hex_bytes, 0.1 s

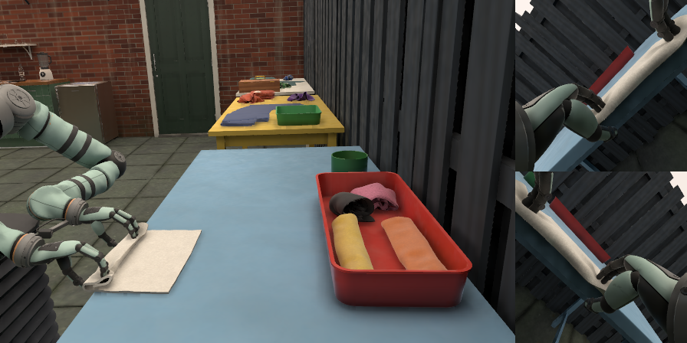R -339 420 717, 57 82 -3, 82 -57 -4, 39, tips 13 14 105, 18 65 105, 4 66 105. L -330 420 885, 57 82 -3, -82 57 4, 39, tips 13 -14 104, 18 -65 105, 4 -65 106. Base. Camera 425, -1 29 96, 100 4 0

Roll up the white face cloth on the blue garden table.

8017F87FE7C37F97F98D18008008008008008008008008007FB80B7FB83C8077FB8DF8008008008008008007F28077F7800800800
